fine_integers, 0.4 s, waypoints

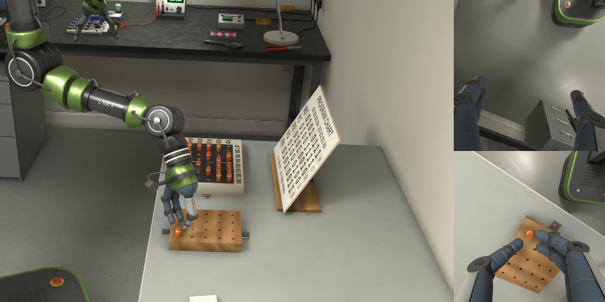R 348 -551 70, 0 0 -100, -21 98 0, 18, tips 0 -18 145, 12 17 146, -12 17 147. L 442 593 138, 0 0 -100, -100 0 0, 126, tips 0 75 145, 12 -74 147, -12 -74 147. Base. Camera -85 -1660 895, 39 79 -47, 91 -41 5
34790,-55113,6951,3247,-31235,-12,1840,0,-1816,14516,1152,1727,14624,-1151,1742,14655,44247,59338,13820,22203,-22195,-8,12610,0,7519,14543,1152,-7410,14652,-1151,-7410,14652,0,0,0

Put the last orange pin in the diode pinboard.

34761,-55023,5023,3245,-31233,-6,906,0,-1306,14519,1151,1221,14627,-1151,1128,14660,44214,59317,13828,22197,-22189,-10,12610,0,7520,14542,1152,-7410,14652,-1151,-7410,14652,-8,-10,1
